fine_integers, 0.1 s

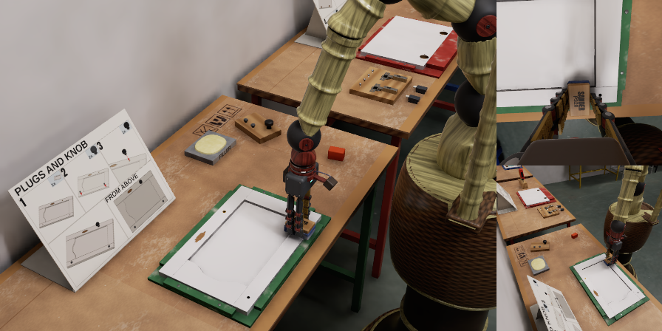R 368 261 57, 0 0 -100, 4 -100 0, 45. Base. Camera -229 1390 1189, 45 -67 -60, -83 -55 -1
36803,26054,5691,31384,624,-35,4491,0,0,0

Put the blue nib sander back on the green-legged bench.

36673,25591,5341,31321,612,-67,3463,1,-2,0
